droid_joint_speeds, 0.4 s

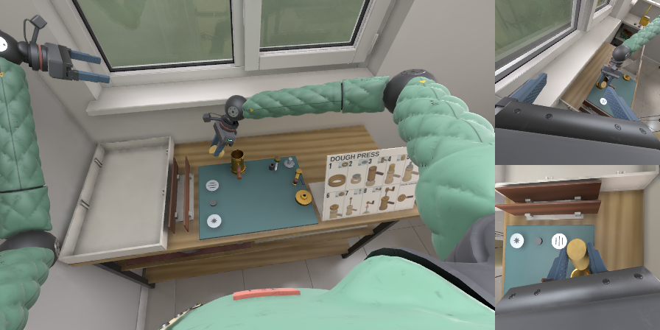R joints 72 38 -98 98 -87 50 -43, 742 -42 163, -5 49 -87, 99 11 0, 36. L joints 38 24 -4 97 -101 93 -43, 867 253 484, 28 -81 -51, -95 -31 -2, 110. Torso joints 921. Camera 139 -18 851, 58 -15 -80, -25 -97 0

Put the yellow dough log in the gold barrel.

[-0.36, 0.22, 0.43, -0.11, 0.84, 0.05, -1.08, 0.69, 0.00, 0.00, 0.00, 0.00, 0.00, 0.00, 0.00, 0.00, 0.000]
